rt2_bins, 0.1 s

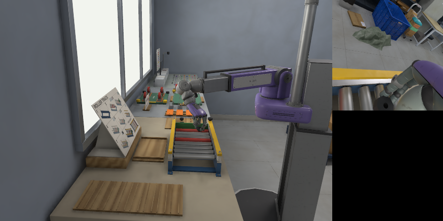R 431 410 162, 0 0 -100, -88 48 0, 23, tips 15 28 122, 23 67 123, 6 66 122, -8 29 64, -17 31 56. Base. Camera 220 1638 633, 29 -91 -29, -95 -31 1

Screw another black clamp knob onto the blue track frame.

0 123 134 128 128 128 136 233 128 128 128 128 128 128 128 128 128 128 128 128 128 128 128 128 128 128
